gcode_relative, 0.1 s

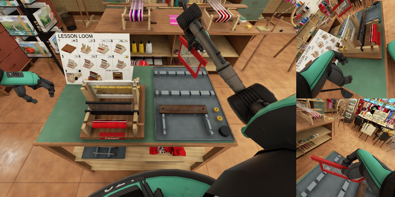R 553 -430 1079, 37 -5 -93, -10 -99 1, 3, tips 15 37 124, 24 54 126, 6 55 125, -10 41 56, -22 41 51. L 542 256 1007, 0 0 -100, -32 95 0, 44, tips 15 -17 124, 24 -76 125, 6 -77 125, -10 -40 66, -21 -39 60. Base. Head -20 51. Camera 80 -27 1427, 58 -22 -79, -35 -94 1

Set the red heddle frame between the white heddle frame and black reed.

T1 G91 G1 X-1.3 Y12.2 Z6.9 A-0.1 B-0.1 C3.9 S0.0
T2 G91 G1 X0.0 Y0.0 Z0.0 A0.0 B0.0 C0.0 S44.8
